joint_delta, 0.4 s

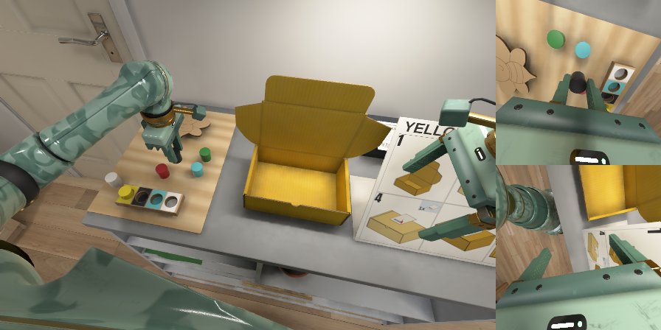R joints 88 54 -76 124 130 -104 3, 388 -170 242, -4 25 -97, 99 16 0, 110. L joints 31 49 -26 111 106 -135 4, 424 333 95, 1 1 -100, -99 -17 -1, 30. Torso joints 342. Base. Head 20 54. Camera 133 25 568, 55 20 -81, 34 -94 0

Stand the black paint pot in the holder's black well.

R500500500500499500500500 L252611671646485595449491 E499500
